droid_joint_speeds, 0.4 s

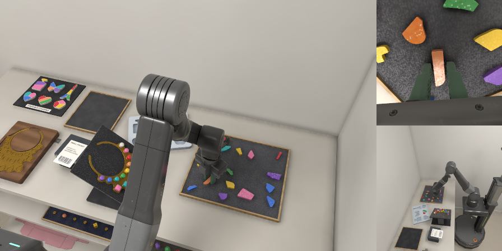R joints 4 48 93 0 39 23, 530 -98 25, 0 0 -100, -45 -89 0, 20. Torso joints 509. Base. Camera -178 -249 1084, 65 21 -73, 29 -96 -2

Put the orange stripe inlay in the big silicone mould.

[-0.01, -0.07, -0.01, 0.00, 0.08, -0.06, 0.92, 0.000, 0.000, 0.000, 0.000]
